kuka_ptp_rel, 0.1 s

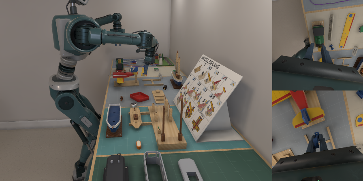R joints 83 15 -97 76 99 -81 -95, 469 -18 80, -20 10 -97, 43 90 0, 13. L joints 79 74 -65 115 93 -104 94, 385 349 231, -1 0 -100, 80 -59 0, 26. Torso joints 381. Base. Camera -113 -1417 500, 32 88 -34, 94 -35 -2

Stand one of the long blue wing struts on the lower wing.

R: PTP_REL {A1 1.53, A2 1.12, A3 1.03, A4 2.37, A5 0.90, A6 -1.67, A7 0.77}
R: GRIP(8.7)
L: PTP_REL {A1 -0.26, A2 0.07, A3 -0.15, A4 0.12, A5 -0.21, A6 0.34, A7 0.00}
SET_torso({t1 2.4})
